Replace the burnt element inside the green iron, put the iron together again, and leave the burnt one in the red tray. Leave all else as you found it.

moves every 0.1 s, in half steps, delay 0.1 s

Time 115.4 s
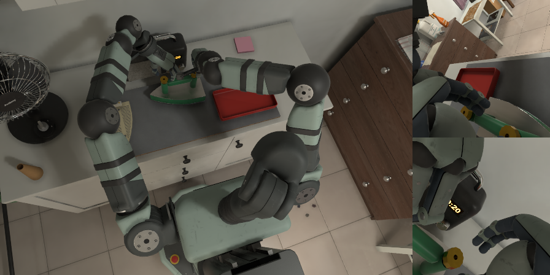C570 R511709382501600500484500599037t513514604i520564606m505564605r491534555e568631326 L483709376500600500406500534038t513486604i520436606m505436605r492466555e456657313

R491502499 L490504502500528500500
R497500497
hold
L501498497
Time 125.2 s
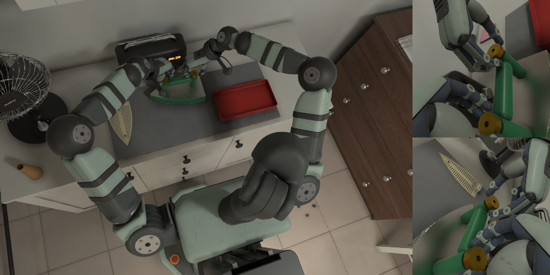C570 R511719384502600500401502511030t513518605i520561605m505561605r491536547e587645341 L484719377500600500429500429031t511483604i520440606m505440605r492465548e443646298

R501498497503602503500r500499504 L501498497500612500500t501500500r500501504
R502498499503604501500r500499504 L501500497502612499500t501499500r500501505
R500496500503604501500m501500500r500499505 L500500496502610499500r500501505
R497498499503604501500r500499504e419480477 L500500496500610500500t501499500m500499500r500500504
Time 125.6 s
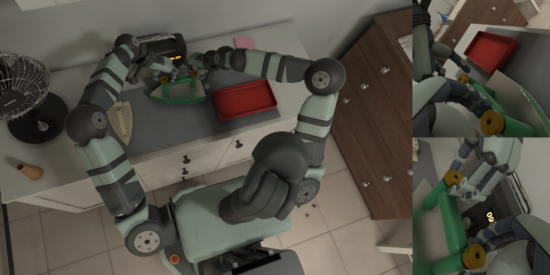C570 R511719384501600500435501576031t513517605i520561606m505561605r491534551e581637334 L484719378500600501400500503032t512483604i520439606m505440605r492467553e451656309

R497498499503598501500r500499504 L499500496500604500500
R499498498503564501500 L500500496500566500500
hold
R503496497500504500500 L500496494499502503500
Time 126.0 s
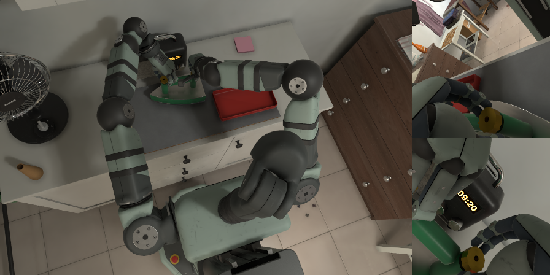C570 R511719384501600501477499597031t513517605i520561606m506561605r492533555e569636331 L484719378501600500414501550032t512483604i520439606m505439605r492466555e460666318

hold
hold
hold
R499500498
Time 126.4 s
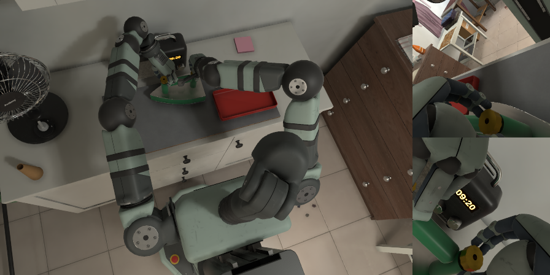C570 R511719384501600501477500597031t513517605i520561606m506561605r492533555e569636331 L484719377500600500414500550032t512483604i520439606m505439605r492466555e461666318

R499500496
R499500496
hold
hold
Rt500502500i500498500m500499500 Lt500499500i499503499m500501500
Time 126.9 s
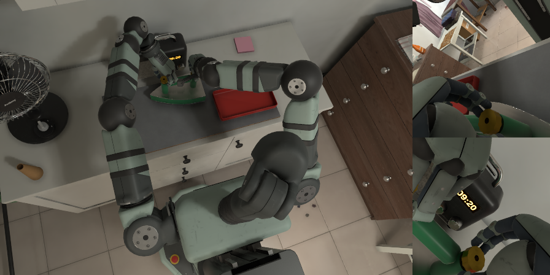C570 R510719384501600501477500597031t513517605i520561606m506561605r492533555e568636331 L484719377500600500413500550032t512483604i520439606m505439605r492466555e461666318

R501500497500498500500t500505500i500494500m500496500 Lt500495500i499507499m500505500
Rt500505500 L501500497502498499500i500506500
R502500499500498500500t500505500i500494500m500495500 Lt500496500m500505500
R502498499500496500500t499500500i500498500m500495500 L500498496500496500500t500496500i500498500m500505500
R502498499500488500500t500505499i499497499m500499500 L501498497500486500500t500497499i499502499m500501499
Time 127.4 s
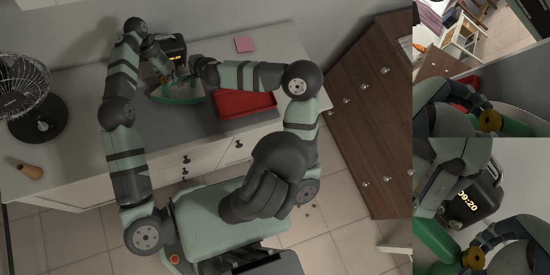C570 R511719384501600501475500597023t513521605i520556606m506556605r492533555e569636331 L484719377500600500413500549023t512479604i520443606m505444605r492466555e460666318

R501500497500454500500t501511497i499495498m500497498r500500498 L501498497500450500500t501492498i499505499m500502499r500500498
R501500497497416499500m500498498 L500498496500412500500t501491498m500503499
R501498497497398499500t500511497r500500497 L502496495500392500500t502492498m500503499r500500497
R501498497498396501500t500509498 L503496497500390500500t503491498i499505499m500504499e442446436
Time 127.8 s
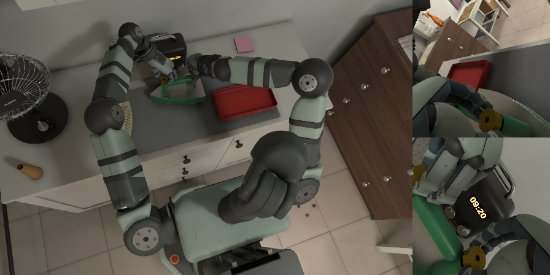C570 R511719384501600500438501579021t513522604i520556605m506556604r492533554e582638335 L484719377500600500400500507021t511477604i520444605m505445605r492466554e450654308

R499498498500394500500i499494499r500500498 L503496497500390500500t504488497m500504498r500500498
R499498498500394500500r500500498 L502496495500390500500t504486496i499505498r500500498
R499498498500394500500 L502496495500390500500r500500498
R499498498498394501500r500500498 L503498497500388500500r500500498
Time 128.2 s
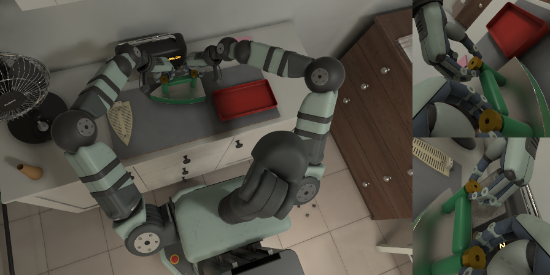C570 R510719384501600500401501514021t513522604i520556605m506556604r492534551e586645341 L483719377500600500426500432020t511477604i520444605m505445604r492466551e443645297

R501498497498396501500 L505498496500388500500t505488497r500500498
R501498497500396500500t500512497m499497499r500501498 L506498498500390500500r500499498
R501498497499394498500t500513496i499493498m499496499r500501498 L506498498500390500500e583480528
R500498496499402498500t500513496i499492498 L506498498500396500500
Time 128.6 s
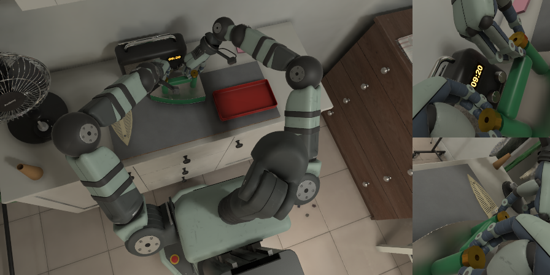C570 R510719384501600501420501441021t513523604i520556606m505556604r491534549e572656347 L483719377500600499498499400020t511477604i520444605m505445604r492466549e455638298

R500498496497438499500t500514496i499490497m500494499r500501499 L504498500502434499500i499507499r500499499
Rr500501499 L506498500503474501500
R500498496500498500500t499511497i500491498m500496499 L504498499500494500500
Rt499509498i500493498m500497499r500501499
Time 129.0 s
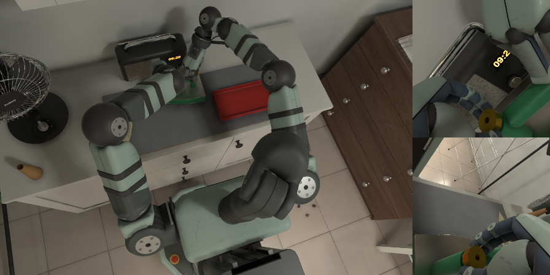C570 R510719384501600500447500415020t513523604i520556605m505555605r491535547e566662349 L483719377500600501538501407020t511477604i520444605m505445604r492465548e463638301

hold
hold
Rt500511497
R503496497
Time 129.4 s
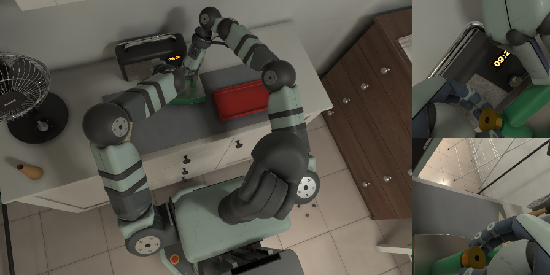C570 R511719384501600500446501416020t512522604i521555605m505555605r491536547e566662349 L483719377500600500538500407020t512477604i520444605m505445604r492465547e463638301

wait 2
R503498497500504500500t500508498i499495499m500498499 L506498500500506500500t503491498i500505499m500503500
R503498497500516500500t500503500i500498500m500499500 L504498500500518500500t501497500i500502500m500501500
R501498497502550499500t500499500i500501500m500501500 L504498499500554500500t500501500i500499500m500500499
R501498497502584499500 L506498498500590500500m500499500
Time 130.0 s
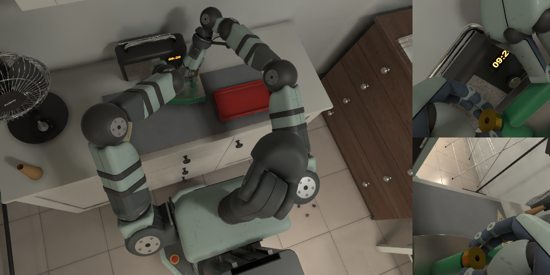C570 R510719384501600500439501421022t512521605i521556606m505556605r491536547e570658348 L483719377500600500528500404022t512478604i520444606m505445605r492465547e458638299

R503498497503600501500t501499500i500501500m500501500 L503498497500606500500i500499500m500499500
R503498497503602501500i500501500m500501500e573456479 L501498497502610499500t500501500i500498500m500499500
R502498499501602502500t501497500i500503500m500503500 L500498500502612499500t500503500i500497500m500498500
R503500501503600501500t500497500i500504500m500503500 L500498500502610499500t500503500i500497500m500497500
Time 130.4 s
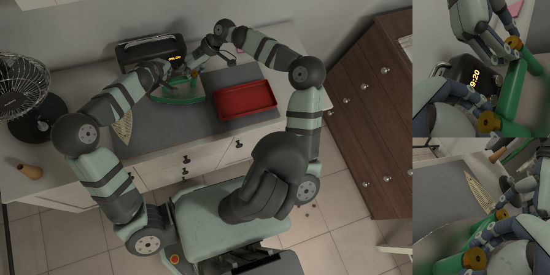C570 R511719384501600500402501481025t512520605i521557606m505558605r491536547e585647343 L484719377500600500454500411025t512480604i520442606m505443605r492465547e444644296

R501500502503602501500 L500500500500610500500
R499498498503602501500r500499503 L499500498500610500500m500499500
R499496498503602501500i499501500r500498505 L501500497500612500500i500499500r500501503
R499496498503602501500r500498506 L500500496502610499500m500499500r500501504
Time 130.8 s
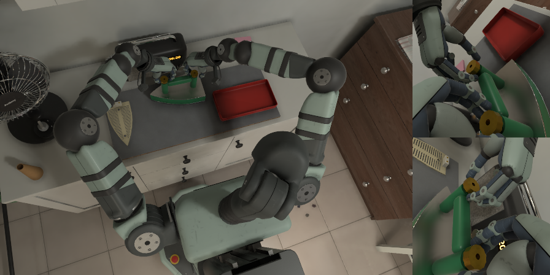C570 R511719384501600500415501553030t512518605i521561606m505561605r492535548e585640337 L484719377500600500404500473030t512482604i520440606m505440605r492465547e448652306

R499496498503602501500r500499505 L500500496500610500500r500502505
R499498498503596501500r500500504 L499500496500604500500t501500500r500501505
R499498498503560501500 L499500496500564500500
L500498496500522500500
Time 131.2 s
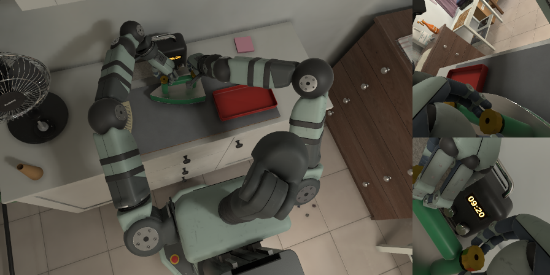C570 R511719384501600501469500595031t512518605i520561606m505561605r492534554e570636331 L484719378501600500412500547031t512482604i520439606m505439605r492467554e460666318

R503498497500504500500 Lr500500501
hold
L500498496
hold
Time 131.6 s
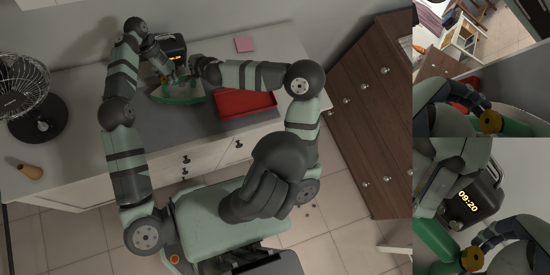C570 R511719384501600501473499596031t512518605i520561606m505561605r492534555e570635331 L484719377500600500413500550031t513482604i520439606m505439605r492467555e460666318

hold
Rt501502500i500497500m500498500 Lt500499500i500503499m500501500
Rt501506500i500494500m500495500 L501500497t500496500i500506499m500504500
R501498497500498500500i500494500m500495500 Li500506500
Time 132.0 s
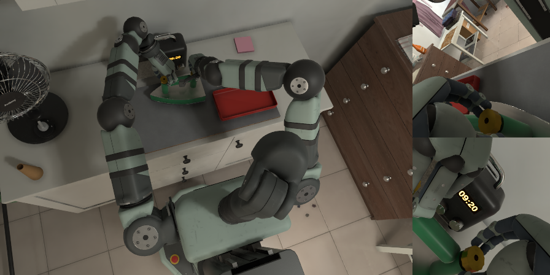C570 R511719384501600501473500596029t512518605i520560606m505560605r492534555e570635331 L484719377500600500413500550029t513482604i520441605m505440605r492467555e460666318

Rt500505500i500494500m500495500 L500500496500498500500t500496500m500504500
R501498497500496500500t500502499i500498499m500499499 L500498496500496500500t500496500i500498500m500504500
R501498497500486500500t500506498i499496498m500498498r500500499 L500498496500486500500t500498500i500501500m501500500
R501500497500454500500t501511497i499494498m500496498r500500497 L501498497500450500500t501495499i499504499m500501499r500499499
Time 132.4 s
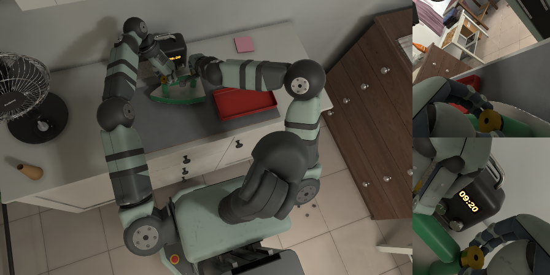C570 R511719384501600500470500595022t513521605i520557606m505556605r492534555e572635331 L484719377500600500412500548023t512479605i520443605m505444605r492467555e459665317

R499500498497418499500 L501498497500412500500t501493498i499505499m500502499r500500497
R501498497497400499500t500509498m500497500 L500498496500392500500t501495499m500501500
R501498497498396501500r500500498 L502498495500390500500t502494499m500502500r500500498e441446435
R501500497500398500500m500497499r500500498 L503496497500390500500t503492498i500504499m500502499r500500498
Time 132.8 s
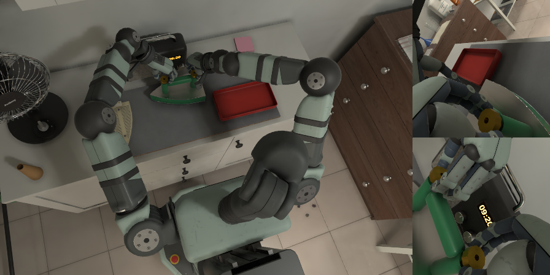C570 R511719384501600500423501563021t513523604i520556605m505556605r492534552e586640337 L484719377500600500401500486022t511478604i520444605m505444605r492466552e447651305

R499500498500396500500t501510497m500496498r500500498 L500496496500390500500t503490498i500504499m500503499r500500498
R499498498500396500500t501509498r500500498 L500498496500390500500t503489497i499505499r500500498
R501498497498396501500m500497499r500501498 L503498497500390500500t504488497i499506498m500504498r500500498e512470481
R501498497497398499500t500510497r500501498 L503498497500390500500i499507498m499505498r500500498
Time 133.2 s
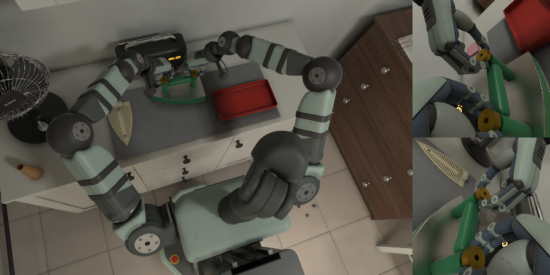C570 R511719384501600501400501493020t513523604i520556605m505555604r492534550e584647343 L483719377500600500442500419021t511477604i520444605m506444605r492466550e444644296

R501498497499396498500t500510498r500501498 L503498497500390500500t504487497i499509498m499507498r500499498
R500498496500396500500t500511497i499493498 L504498499498390501500
R500498496499404498500t500509497i499494498r500501499 L504498499500396500500
R502498495499440498500 L504498499500434500500
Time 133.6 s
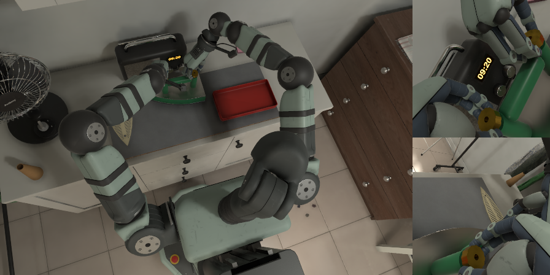C570 R510719385500600501432501426020t513523604i520556605m505555605r491535547e568659348 L483719377500600500518500402020t512477604i520444606m505445605r492465548e459638299

Rt499508498i499494499 L504498499500474500500t503486496m500505498r499499499
hold
R503496497500500500500 Lt503490497i499506498m500502499
Rt501509498i499495499m500498499 L503500497
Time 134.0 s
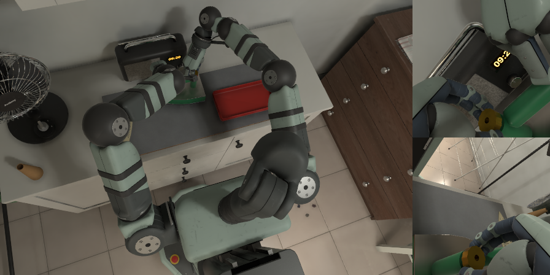C570 R510719384501600501447501415021t512522604i520556605m505555605r491536547e566661348 L483719377500600500537500407020t512477604i520444606m505445605r491464547e463638300

R501498497 Lr500499500
R501498497500502500500t501507499i500496499 Lt502493498i499505499
R501498497500506500500t500502500i500499500m500499500 L504498499500506500500t501498500i500502500m500501500r501500500
R501498497500516500500t500499500i500501500m500500501 L504498499500518500500t500501500i500501500m500501500r500501500
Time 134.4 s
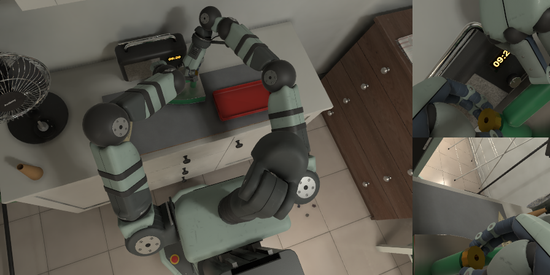C570 R510719384501600500445501416021t512522604i520556606m505556605r491536547e566661348 L483719377500600500536500407021t512478604i520444606m505445605r491464547e463638300

R501498497500550500500m500501500 L501498497500552500500i500499500m500499500
R503500497503584501500t500499500i500501500 L501498497500588500500t500501500e415520479
R503498497503602501500t500499500m500501500 L501498497502606499500t500501500i500498500m500499500
R501498497503606501500t500497500i500503500m500503500e573454477 L499498498502610499500t500503500i500497500m500497500
